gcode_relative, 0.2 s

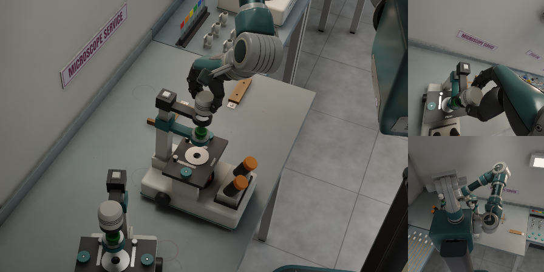R 427 -42 321, 5 0 -100, 67 -74 4, 37, tips 15 18 124, 24 70 125, 6 70 125, -10 42 56, -22 42 51. Base. Camera 385 862 1186, 3 -68 -73, -99 -9 5

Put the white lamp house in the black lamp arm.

G91 G1 X1.3 Y0.2 Z-2.8 A0.1 B-0.6 C0.0 S21.6
